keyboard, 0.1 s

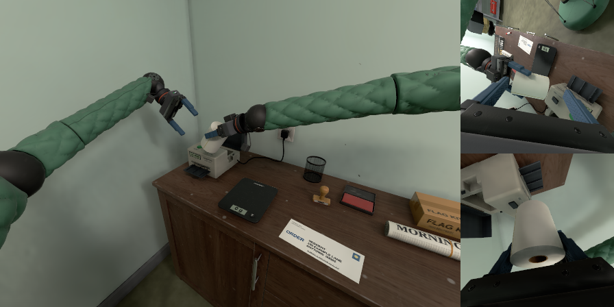R -57 284 715, -72 45 53, -61 -4 -79, 80. L -166 247 722, 67 63 -38, -55 77 31, 110. Camera 527, 0 47 88, 100 0 0

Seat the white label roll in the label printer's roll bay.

R> a9 r1 s6 i1 q1 x10 L> d2 f2 s1
